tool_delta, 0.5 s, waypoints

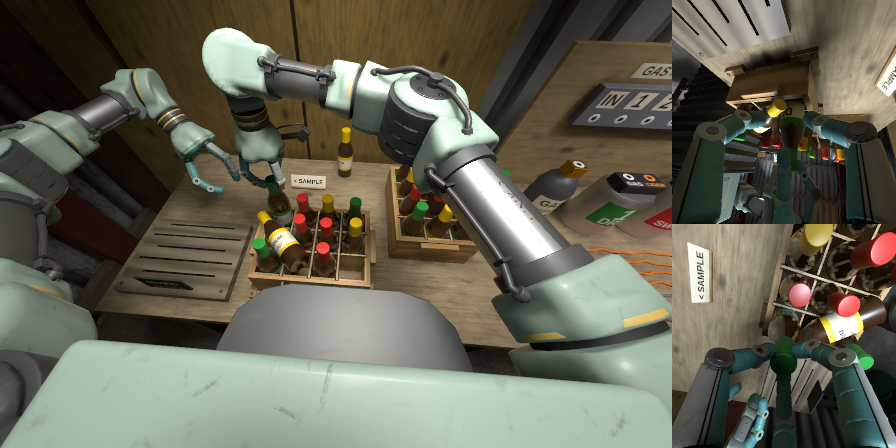R -150 379 383, 0 100 0, -33 0 -95, 20, tips 0 -18 144, 16 8 144, -16 9 145. L -274 411 423, 56 76 -34, -1 42 91, 50, tips 0 33 147, 28 -16 146, -28 -17 146. Base. Camera 627, 0 82 57, 100 0 0

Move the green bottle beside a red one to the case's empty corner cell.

R501501378500500500485t500522487i471486478m530483477 L496497545527482524501t500499499i500500500m500500501 B500500500
